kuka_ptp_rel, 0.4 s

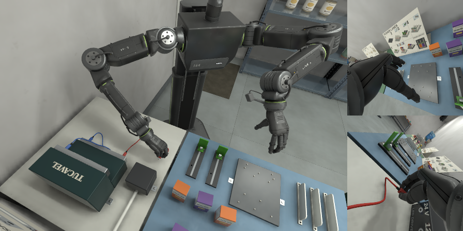R joints 42 82 -77 113 92 -16 -39, 427 -300 47, 20 4 -98, 60 78 15, 8, tips 12 30 104, 20 50 105, 5 50 105, -9 36 47, -18 35 43. L joints 114 24 -111 100 73 -67 81, 567 41 284, 0 0 -100, -100 0 0, 81, tips 13 10 103, 18 -89 104, 3 -90 105, -11 -90 102, -24 -88 86. Torso joints 727. Base. Camera 821 -383 800, -62 20 -76, 24 97 6

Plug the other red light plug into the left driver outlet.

R: PTP_REL {A1 0.33, A2 -1.74, A3 2.10, A4 -5.21, A5 9.60, A6 -2.82, A7 -9.94}
R: GRIP(0.0)
R: SET_thumb({thumb_x -0.8, thumb_y -2.6, thumb_z 1.1})
L: PTP_REL {A1 -0.03, A2 -0.04, A3 0.00, A4 -0.07, A5 0.01, A6 0.01, A7 -0.04}
